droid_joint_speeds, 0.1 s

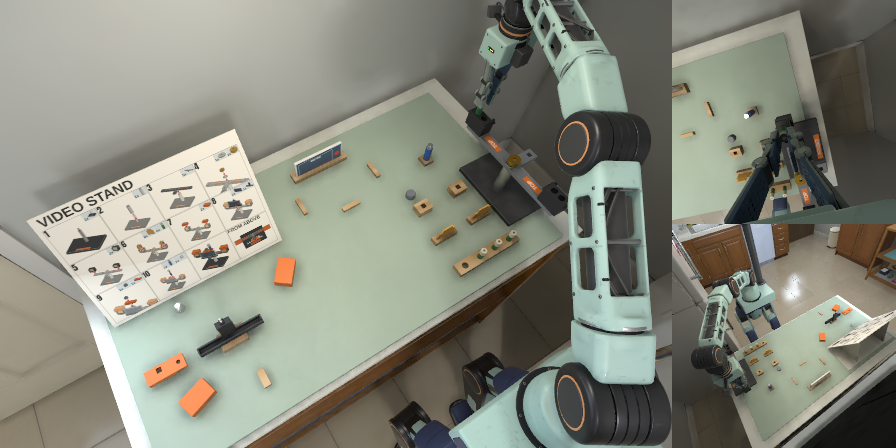R joints 32 59 10 34 -7 88 -26, 619 -326 224, 0 3 -100, -2 -100 -3, 13. Torso joints 377. Base. Camera 169 357 987, 40 -25 -88, -52 -85 0

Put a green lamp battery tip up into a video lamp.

[0.01, 0.00, 0.00, 0.12, 0.00, -0.12, 0.00, 1.00, 0.000, 0.000, 0.000, 0.00]
